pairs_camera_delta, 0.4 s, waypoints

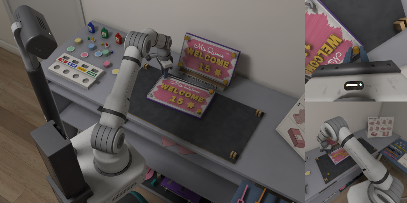R 66 -151 2060, 5 67 74, -38 -68 63, 22. Base. Camera 1487, -5 -67 -74

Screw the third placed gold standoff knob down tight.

position x=+0 y=+0 z=+0 rotation rx=+2.5 ry=+37.0 rz=+41.2 grip=-22 | base forward=+1 left=+0 turn_left=+0.0
